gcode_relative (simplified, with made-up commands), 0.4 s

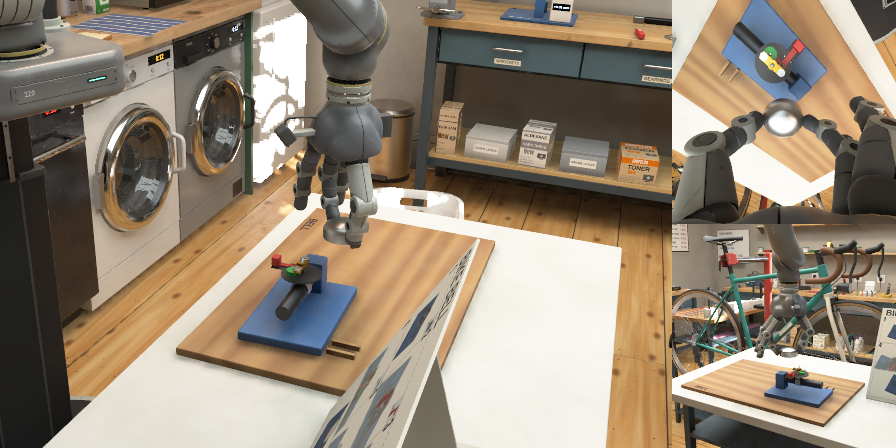R 640 137 1008, 1 0 -100, -86 51 0, 51, tips 0 -39 176, 30 94 176, 0 35 178, -30 94 176. Camera 1243 -713 1478, -53 74 -42, 80 60 4

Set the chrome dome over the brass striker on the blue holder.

G91 G1 X-16.9 Y-57.1 Z-4.4 A0.0 B0.3 C1.1 S36.7
